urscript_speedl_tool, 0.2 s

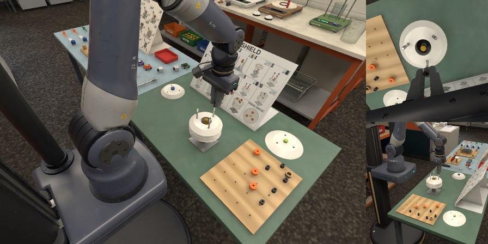R 122 452 532, -1 100 -1, -64 0 77, 13. Base. Camera 644, 1 72 69, 100 -2 0

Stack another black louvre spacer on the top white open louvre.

speedl(in_tool([0.001, 0.001, 0.062, 0.00, 0.00, 0.00]), a=5)
rq_move(234)
set_base([0.000, 0.000, 0.00])
